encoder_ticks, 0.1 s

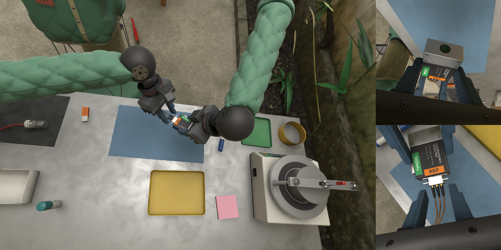R joints 98 -3 -87 98 -106 72 -129, 614 408 130, 30 40 -87, 81 -59 1, 34. L joints -41 113 40 103 135 -88 78, 653 465 141, -29 -41 -87, 81 -59 0, 50. Torso joints 458. Camera 852 374 693, -33 16 -93, 7 99 14
3160,2014,1058,3164,843,2865,579,34,1580,3330,2502,3215,3583,1043,2937,50,458

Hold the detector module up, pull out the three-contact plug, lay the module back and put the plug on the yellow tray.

3159,2013,1056,3163,841,2864,580,34,1580,3330,2502,3214,3584,1043,2938,40,458
